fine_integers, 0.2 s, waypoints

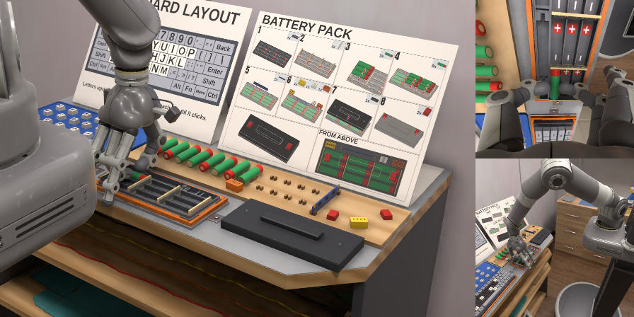R 530 213 22, -5 0 -100, -100 2 5, 14, tips 0 -20 158, 30 98 175, 0 18 160, -30 101 174. Base. Camera -289 -550 589, 76 49 -43, 55 -83 2
52975,21347,2213,21746,-22140,-567,1431,0,-2010,15802,3034,9761,17531,0,1751,16036,-3034,10056,17415,0,0,0

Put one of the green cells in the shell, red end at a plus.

53168,21362,3026,21743,-22137,-574,1544,0,-2103,15834,3034,10191,17291,0,1728,16030,-3034,10439,17174,18,0,0
